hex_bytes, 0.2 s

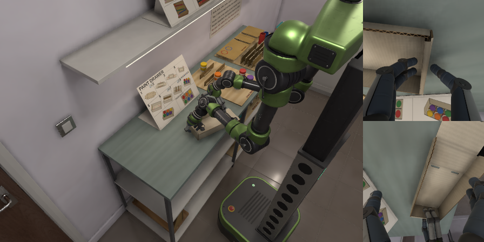R 161 1114 1145, -11 98 -14, 79 0 -61, 126, tips 0 -91 135, 12 90 136, -12 90 136. L 47 1164 1005, -5 97 22, -86 7 -50, 26, tips 0 23 146, 12 -21 147, -12 -21 147. Base. Camera 2062, -1 74 68, 100 2 0

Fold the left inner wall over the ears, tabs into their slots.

800800800800800800000800800800800800800800800800800800800800800800CA1800800800800800800800800800800800800
